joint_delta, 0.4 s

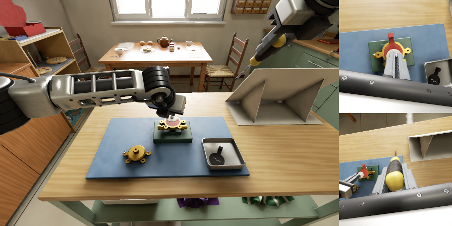R joints 113 65 -79 108 -94 91 41, 481 -303 371, 58 1 -82, 2 -100 0, 29. L joints 87 14 -91 95 -122 71 62, 511 -54 152, 50 -23 -84, -41 -91 0, 5. Torso joints 456. Base. Head -6 40. Camera 125 -9 478, 76 -8 -65, -10 -100 0

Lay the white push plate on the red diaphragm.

R500501500501500500500490 L481484478458480463493495 B500500500 E500500
